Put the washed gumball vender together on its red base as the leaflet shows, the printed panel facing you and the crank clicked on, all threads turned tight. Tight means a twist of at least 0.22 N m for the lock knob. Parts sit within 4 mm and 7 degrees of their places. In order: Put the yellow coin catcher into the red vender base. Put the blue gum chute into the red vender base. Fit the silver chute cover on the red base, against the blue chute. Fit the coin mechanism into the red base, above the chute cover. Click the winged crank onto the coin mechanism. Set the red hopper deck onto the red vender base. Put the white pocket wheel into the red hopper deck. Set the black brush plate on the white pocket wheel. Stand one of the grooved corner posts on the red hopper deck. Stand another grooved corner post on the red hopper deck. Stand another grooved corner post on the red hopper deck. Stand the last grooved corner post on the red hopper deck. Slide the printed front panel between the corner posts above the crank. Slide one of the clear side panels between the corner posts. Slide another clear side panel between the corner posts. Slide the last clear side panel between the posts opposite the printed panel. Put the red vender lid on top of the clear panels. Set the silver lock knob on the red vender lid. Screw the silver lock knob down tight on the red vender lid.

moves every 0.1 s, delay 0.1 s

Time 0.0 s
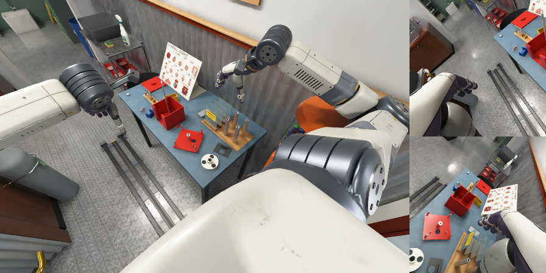C552 R520598378500600500432500573096t515488623i521606624m504606625r487607622l472604602e605576321 L424602344500600500568500427096t515512623i521394624m504394625r487393622l472396602e393548257 E458553

hold
B501500499
B504500495
B509500489
B515500483
B520500478
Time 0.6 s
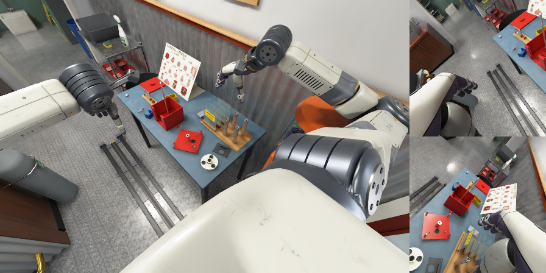C552 R520598378500600500432500573096t515488623i521606624m504606625r487607622l472604602e605576322 L424602345500600500568500427096t515512623i521394624m504394625r487393622l472396602e392549258 E458553

B525501473
B529501468
B534502463
B539503458
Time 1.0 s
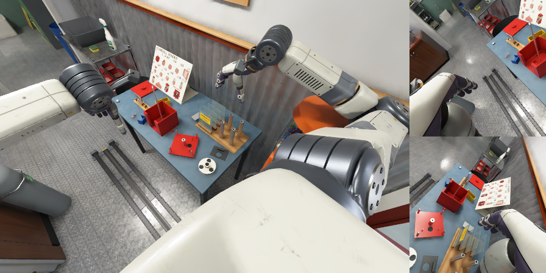C552 R520598378500600500432500573096t515488623i521606624m504606625r487607622l472604602e605576322 L424602344500600500568500427096t515512623i521394624m504394625r487393622l472396602e392548258 E458553

B544505454
B548507449
B552509445
B557512440
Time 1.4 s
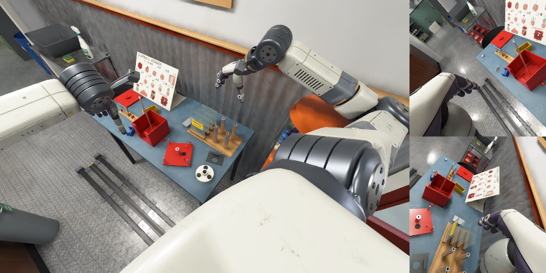C552 R520598378500600500432500573096t515488623i521606624m504606625r487607622l472604602e605576322 L424602344500600500568500427096t515512623i521394624m504394625r487393622l472396602e392548258 E458553

B560516438
B563520434
B564523432
B567527428
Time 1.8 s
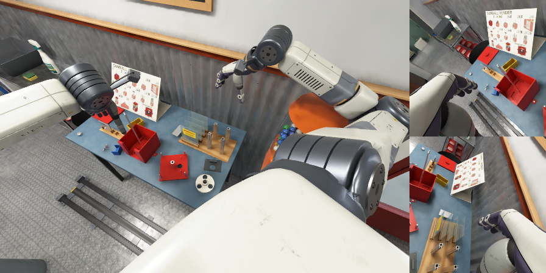C552 R520598378500600500432500573096t515488623i521606624m504606625r487607622l472604602e605576321 L424602344500600500568500427096t515512623i521394624m504394625r487393622l472396602e392548257 E458553

B568531426
B567536425
B565540424
B565544421
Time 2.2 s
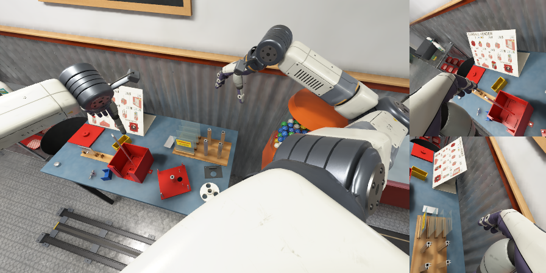C552 R520598378500600500432500573096t515488623i521606624m504606625r487607622l472604602e604576319 L424602344500600500568500427096t515512623i521394624m504394625r487393622l472396602e390548261 E458553

B562547421
B558550422
B554552423
B550554422
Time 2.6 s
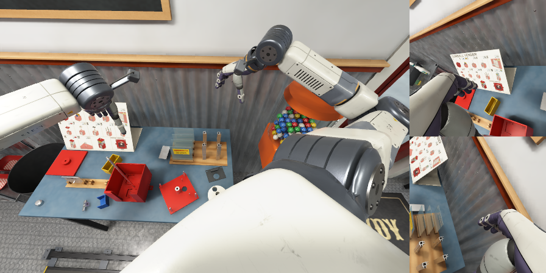C552 R520598378500600500432500573096t515488623i521606624m504606625r487607622l472604602e606576321 L424602344500600500568500427096t515512623i521394624m504394625r487393622l472396602e393548258 E458553

B544554424
B541555424
B535553427
B531553428
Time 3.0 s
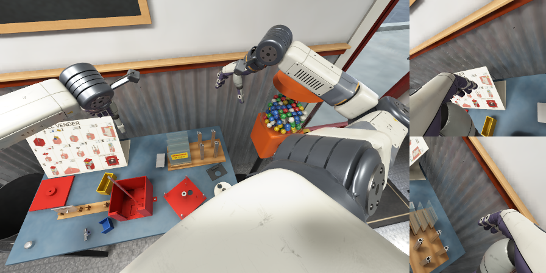C552 R520598378500600500432500573096t515488623i521606624m504606625r487607622l472604602e606576321 L424602344500600500568500427096t515512623i521394624m504394625r487393622l472396602e393548258 E458553

B526550431
B522548433
B517544437
B514541441
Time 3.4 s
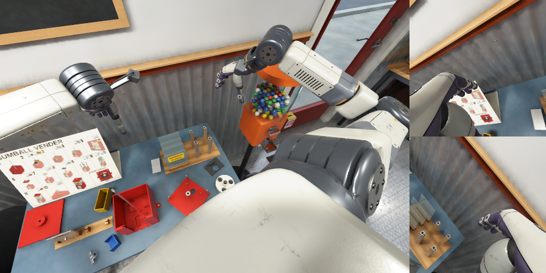C552 R520598378500600500432500573096t515488623i521606624m504606625r487607622l472604602e606576321 L424602344500600500568500427096t515512623i521394624m504394625r487393622l472396602e393548258 E458553

B511538443
B509534447
B506529453
B504527457
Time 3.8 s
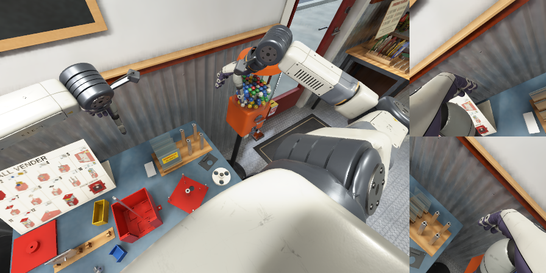C552 R520598378500600500432500573096t515488623i521606624m504606625r487607622l472604602e606576319 L424602344500600500568500427096t515512623i521394624m504394625r487393622l472396602e392548259 E458553

B503523462
B503519467
B501515472
B500512478
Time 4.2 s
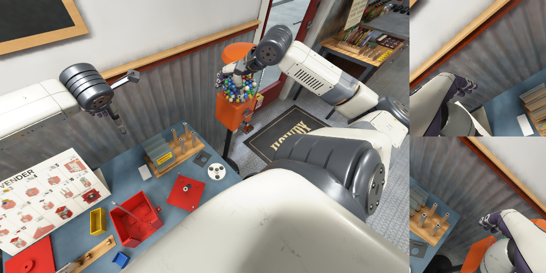C552 R520598378500600500432500573096t515488623i521606624m504606625r487607622l472604602e605576322 L424602344500600500568500427096t515512623i521394624m504394625r487393622l472396602e393548258 E458553

B500509483
B500506488
hold
hold
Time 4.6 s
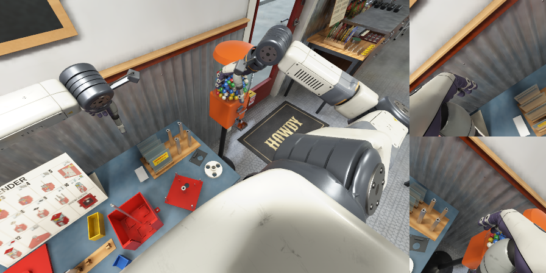C552 R520598378500600500432500573096t515488623i521606624m504606625r487607622l472604602e605576322 L424602344500600500568500427096t515512623i521394624m504394625r487393622l472396602e393548258 E458553

hold
hold
hold
hold
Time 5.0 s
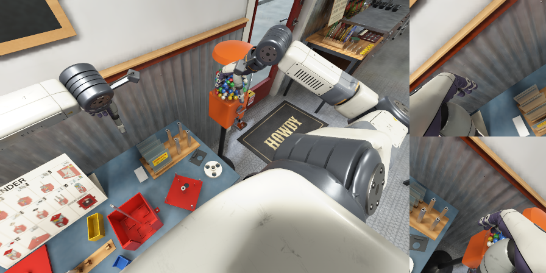C552 R520598377500600500432500573096t515488623i521606624m504606625r487607622l472604602e605576321 L424602344500600500568500427096t515512623i521394624m504394625r487393622l472396602e393548257 E458553

E503500
E521502
E551504
E586506
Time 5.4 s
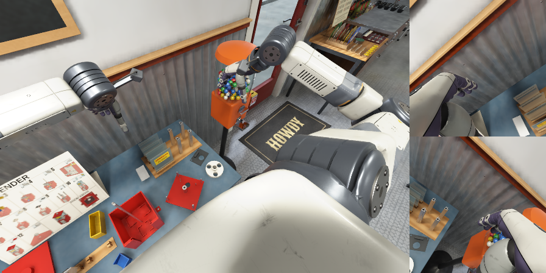C553 R526598377500600500435500576096t515488623i521606624m504606625r487607622l472604602e608576318 L428602347500600500565500424096t515512623i521394624m504394625r487393622l472396602e393548261 E460553

E613508
E625509
E618509
E592507
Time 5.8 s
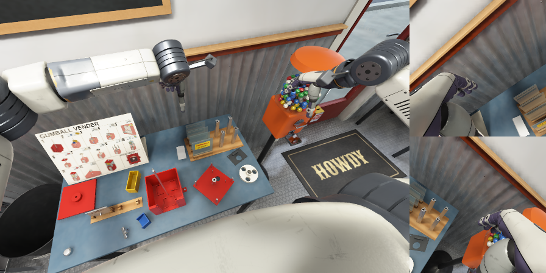C554 R584598352500600500473500596096t515488623i521606624m504606625r487607622l472604602e634575263 L483602367500600500527500404096t515512623i521394624m504394625r487393622l472396602e415548305 E485555

hold
hold
hold
hold
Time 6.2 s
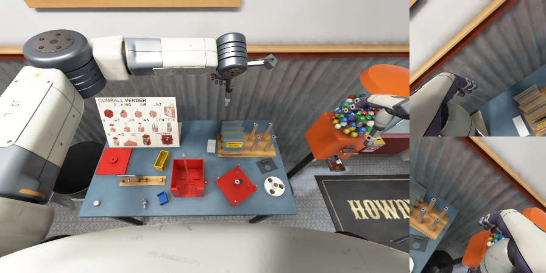C555 R610597328500600500498500600096t515488623i521606624m504606625r487607622l472604602e636575229 L516601367500600500502500400096t515512623i521394624m504394625r487393622l472396602e435548323 E500556

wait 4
L501501499499500499500
L504504496497500497500
L507507492494500494500
L511510487491500491500
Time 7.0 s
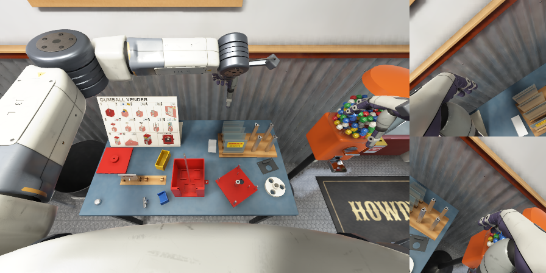C555 R611597327500600500498500600096t515488623i521606624m504606625r487607622l472604602e636575229 L518602367501600499501499400096t515512623i521394624m504394625r487393622l472396602e435548324 E500556

L515512483488499488500e497511500
L519513478485499485500e496513499
L522512475482498482500e494516499
L526510470479497479500e492522498
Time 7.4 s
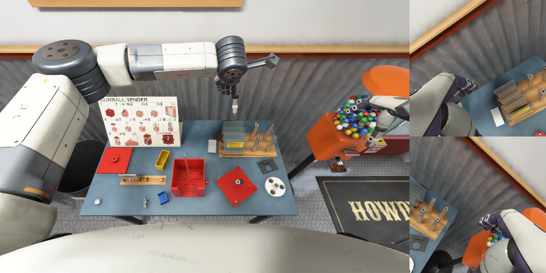C555 R611597327500600500498500600096t515488623i521606624m504606625r487607622l472604602e636575229 L523605361513598487501487401096t515512623i521394624m504394625r487393622l472396602e434553324 E500556

L529506468476496476500e494523498
L531500466472494473500e491528496
L531493467469492471500e491530495
L530485470467490469500e489532493
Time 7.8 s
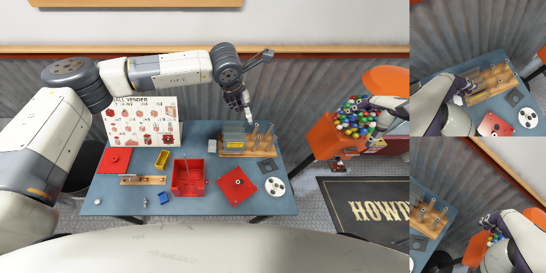C555 R611597327500600500498500600096t515488623i521606624m504606625r487607622l472604602e636575229 L536608347546579459496455411096t515512623i521394624m504394625r487393622l472396602e432561323 E500556

L529477475464487467500e489535491
L525469483461484465500e489537489
L518462493458482465500e488538487
L510457506456480465500e487538484
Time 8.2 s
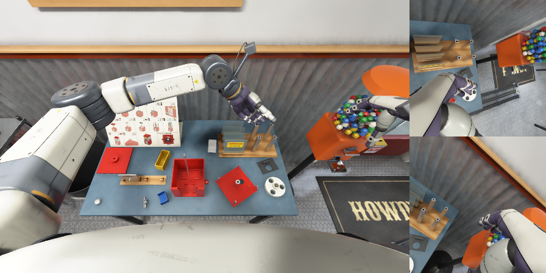C555 R611597327500600500498500600096t515488623i521606624m504606625r487607622l472604602e636575229 L548598337578528444482424438096t515512623i521394624m504394625r487393622l472396602e428574320 E500556

L500457520453478464500e487539482
L488460536450475464500e486540478
L475470550447473465500e486541475
L461482561445472466500e486541472
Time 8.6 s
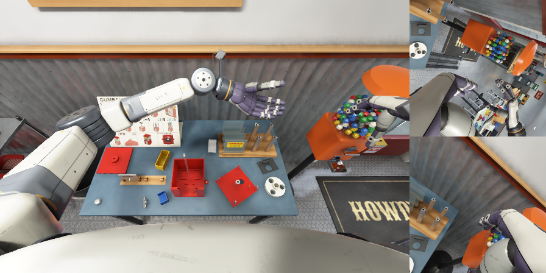C555 R611597327500600500498500600096t515488623i521606624m504606625r487607622l472604602e636575229 L550579344587460473454414480096t515512623i521394624m504394625r487393622l472396602e423588313 E500556

L448500568444471467500e486540469
L438516569443470468500e485536468
L442523559448471472500
L458517539459474480500
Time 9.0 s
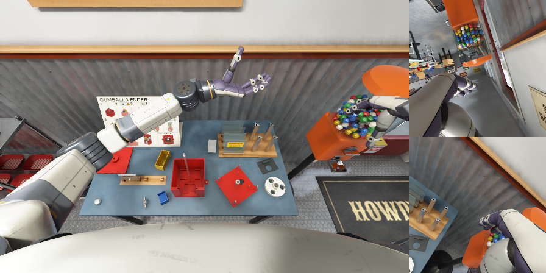C555 R611597327500600500498500600096t515488623i521606624m504606625r487607622l472604602e636575229 L531576371558432546421440512096t515512623i521394624m504394625r487393622l472396602e418602302 E500556

L475507520469477487500e495503496
L486504507476480493500e497496502
L488509500476482497500e498495503
L487514495476483499500e497494504
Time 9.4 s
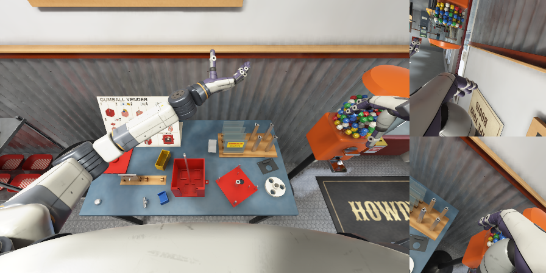C555 R611597327500600500498500600096t515488623i521606624m504606625r487607622l472604602e637575229 L517581384524454586407464506096t515512623i521394624m504394625r487393622l472396602e416605299 E500556

L480523494473483500500e496496503
L465534500468480498500e495500498
L444550508460475495500e492505491
L429562508454471492500e490510485
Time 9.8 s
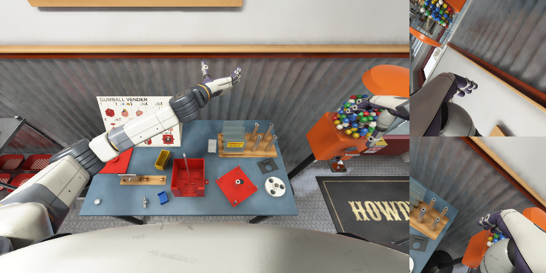C555 R611597327500600500498500600096t515488623i521606624m504606625r487607622l472604602e636575229 L508590383501487599406466497096t515512623i521394624m504394625r487393622l472396602e414603300 E500556

L424568499453471492500e489512483
L428566484453472492500e489513482
L438562472455477492500e489513480
L452554467460485491500e490513479
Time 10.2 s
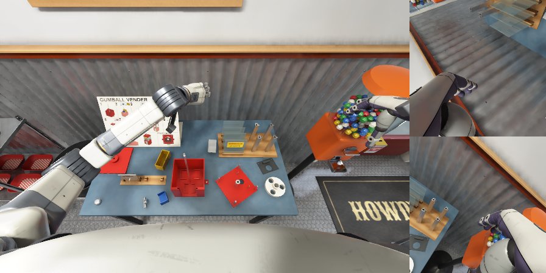C555 R611597327500600500498500600096t515488623i521606624m504606625r487607622l472604602e636575229 L479617381468547582407469481096t515512623i521394624m504394625r487393622l472396602e409608293 E500556

L464548469467492489500e489513476
L474541474475497486500e489512476
L480536478480499485500e489512475
L483529481484499485500e490510477
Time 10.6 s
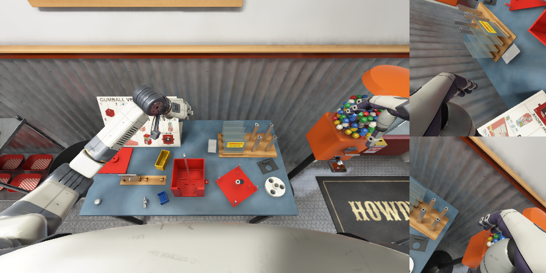C555 R611597327500600500498500600096t515488623i521606624m504606625r487607622l472604602e636575229 L464638368469582548405475482096t515512623i521394624m504394625r487393622l472396602e405613284 E500556

L485523483487499485500e491508478
L485519484489498486500e491507479
L487515486492498488500e492506481
L489511488493498489500e494504485
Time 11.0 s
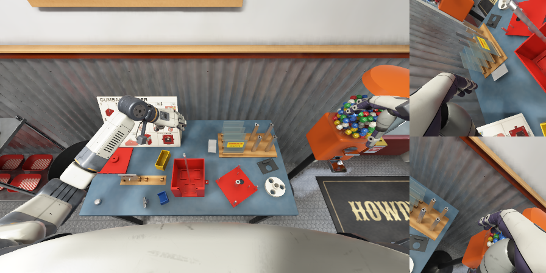C555 R611597327500600500498500600096t515488623i521606624m504606625r487607622l472604602e636575229 L459648360487594531402491484096t515512623i521394624m504394625r487393622l472396602e401616276 E500556

L490508491494499490500e495503487
L491506493496499492500
L493505495497499494500
L496503496498499496500
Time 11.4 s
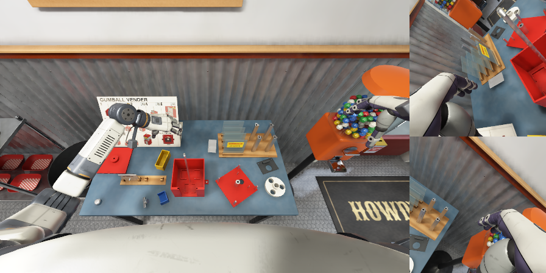C555 R611597327500600500498500600096t515488623i521606624m504606625r487607622l472604602e636575229 L456652356498597524402502483096t515512623i521394624m504394625r487393622l472396602e399618270 E500556

L498502498
hold
hold
hold
hold
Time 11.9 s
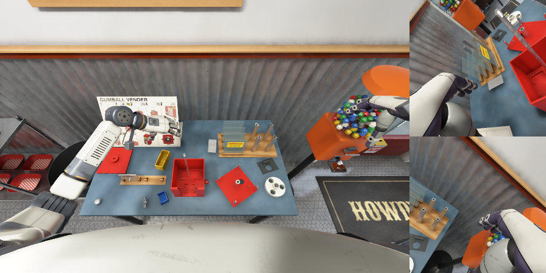C555 R611597327500600500498500600096t515488623i521606624m504606625r487607622l472604602e636575229 L454653355502598522402506481096t515512623i521394624m504394625r487393622l472396602e399618269 E500556

Li501500500r500513502l500503502
Li502500500m501500500r500540494l502524507
Li502500500m502500500r502561468l506556494
Lm502500500r503550450l507560465
Lr502524457l504537454
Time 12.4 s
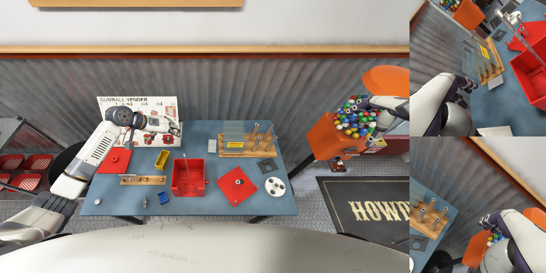C555 R611597327500600500498500600096t515488623i521606624m504606625r487607622l472604602e636575229 L454653355502598522402506481096t515512623i523395624m505394625r487437613l474425609e399618269 E500556

Lr501505479l501509465
hold
Lt500498501i501503501m500502500r500499494l501499495
L498504499t500488501i501515501m500512500r500499495
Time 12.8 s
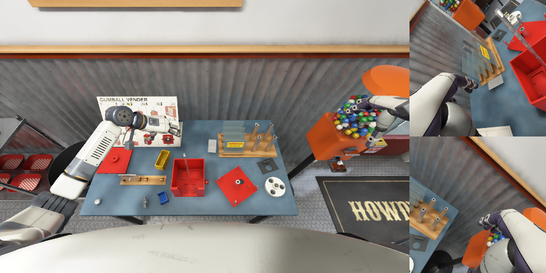C555 R611597327500600500498500600096t515488623i521606624m504606625r487607622l472604602e636575229 L454653355502598522402506481096t515512623i523394624m506394625r490461571l478461561e399618269 E500556

L495509499500502500500t500489501m500512500
L491517498500505500500t500487500i500511500m500512500
L488523497501507500500t500488500i500511500m500512500
L486528496501508500500t500487500i500512500m500512500
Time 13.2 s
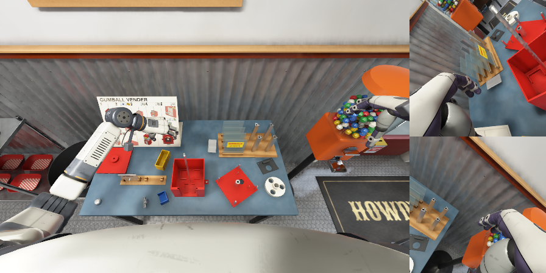C555 R611597327500600500498500600096t515488623i521606624m504606625r487607622l472604602e636575229 L453656355503598522401506484077t515500624i524410625m506406625r490460566l479461560e398618268 E500556

L486529496501508500500t500486500i500511500m500512500
L485529497501509499500t500488500i500512500m500512500
L486529497502509499500t500490500i500512500m500512500
L485529497502509500500t500491500i500512500m500512500
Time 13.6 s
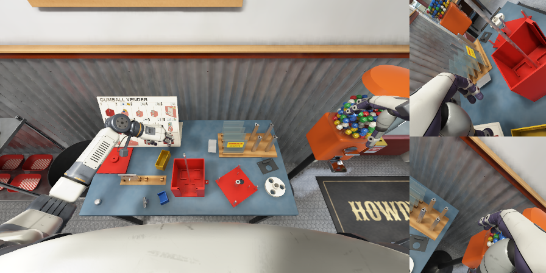C555 R611597327500600500498500600096t515488623i521606624m504606625r487607622l472604602e636575229 L447667353506597523400507495046t515483624i524424626m506422625r490460566l479461560e398618267 E500556

L486529496501508500500t500491500i500507500m500510500
L485529497501508500500t500492500i500504500m500505500
L486529497501509499500t500497500m500503500
L486529497501509500500i500502500
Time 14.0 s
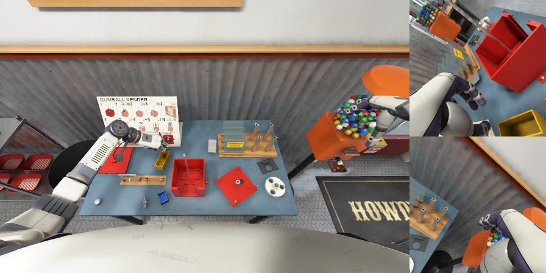C555 R611597327500600500498500600096t515488623i521606624m504606625r487607622l472604602e636575229 L442678352509597524401508507023t515473624i524435626m506435625r490460566l479461560e399619267 E500556

L486529496501509500500t500495499i499504499m500504499r500500499l500500499
L485529497501508500500t500498500i500500499m500501500r500500499l500499500
L485528497502508500500i500499500r500501500l500500501
L487525497501507500500r500500501l500500501
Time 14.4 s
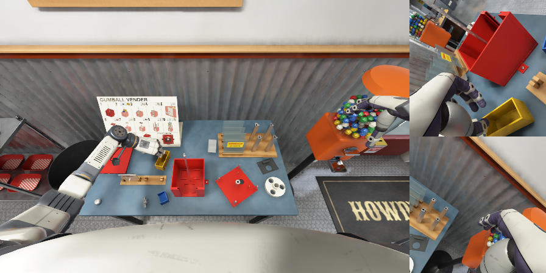C555 R611597327500600500498500600096t515488623i521606624m504606625r487607622l472604602e636575229 L437689350512596524402508518016t515469624i524439625m506437625r490460566l479461559e402619271 E500556

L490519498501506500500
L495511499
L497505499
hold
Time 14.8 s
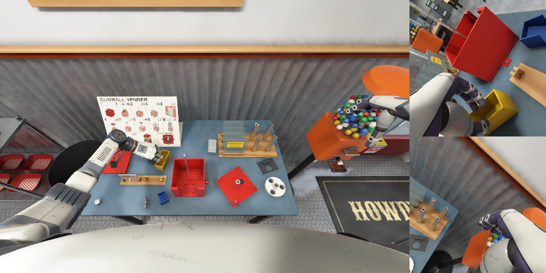C555 R611597327500600500498500600096t515488623i521606624m504606625r487607622l472604602e637575229 L433696349515596524404508526019t515470624i524436626m506437625r490460567l479461560e405619275 E500556

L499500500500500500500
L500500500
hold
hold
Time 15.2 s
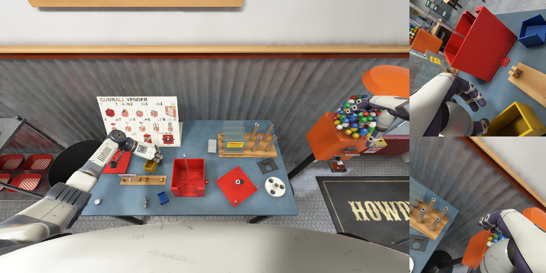C555 R611597327500600500498500600096t515488623i521606624m504606625r487607622l472604602e636575229 L432697349515596524404508526019t515470624i524436626m506437625r490460567l479461560e405619275 E500556

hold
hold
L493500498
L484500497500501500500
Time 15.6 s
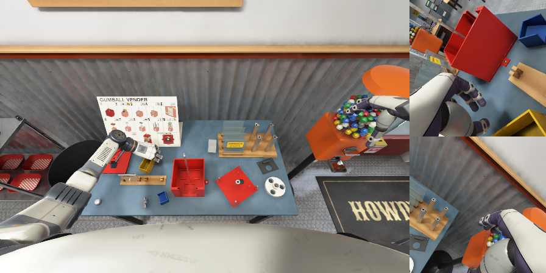C555 R611597327500600500498500600096t515488623i521606624m504606625r487607622l472604602e636575229 L433697349515596524404508526019t515470624i524436626m506437625r490460567l479461560e405619275 E500556

L472500494
L467500494500502500500
L469500493
L476500496
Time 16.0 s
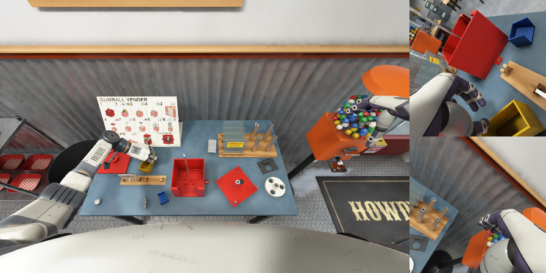C555 R611597327500600500498500600096t515488623i521606624m504606625r487607622l472604602e636575229 L425697348515596524404508527019t515470624i524436626m506437625r490460567l479461560e402617275 E500556

L487500497
hold
hold
hold
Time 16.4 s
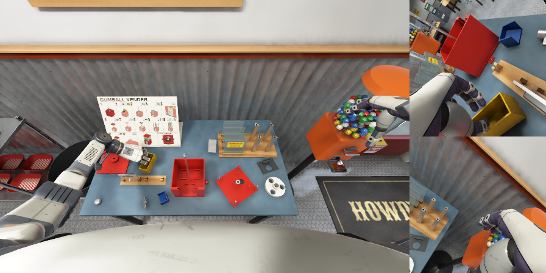C555 R611597327500600500498500600096t515488623i521606624m504606625r487607622l472604602e636575229 L418697346515596524405508529019t515470624i524436626m506437625r490460567l479461560e400616275 E500556

hold
L495500499500501499500
L489500498
L486500498
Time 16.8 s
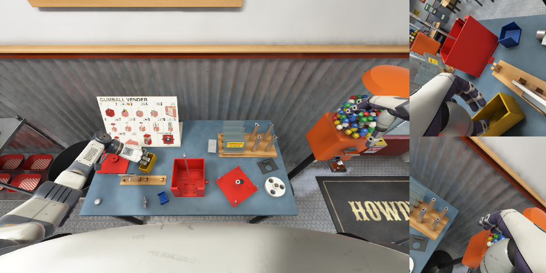C555 R611597327500600500498500600096t515488623i521606624m504606625r487607622l472604602e636575229 L416697346516596524405509529019t515470624i524436626m506437625r490460567l479461560e400616275 E500556

L487500498
L491500498
hold
hold
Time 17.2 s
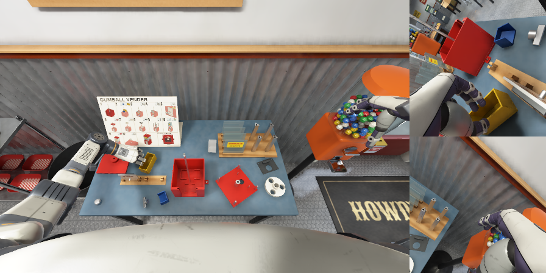C555 R611597327500600500498500600096t515488623i521606624m504606625r487607622l472604602e636575229 L412697345516596524405509529019t515470624i524436626m506437625r490460567l479461560e399614276 E500556

hold
L501506501
L501512501
L502518502
L502519503
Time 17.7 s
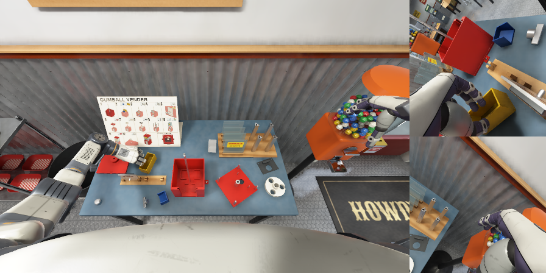C555 R611597327500600500498500600096t515488623i521606624m504606625r487607622l472604602e636575229 L412699345516596524405509529019t515470624i524436626m506437625r490460567l479461560e401614278 E500556

L502518503
L501513502
L501507501
L500503500
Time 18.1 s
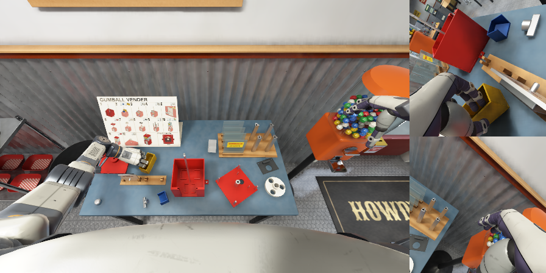C555 R611597327500600500498500600096t515488623i521606624m504606625r487607622l472604602e636575229 L413706346517596524405509529019t515470624i524436626m506437625r490460567l479461560e407612287 E500556

hold
Lt500495500i500506500m500505500
hold
Lt500495500i500506500m500505500
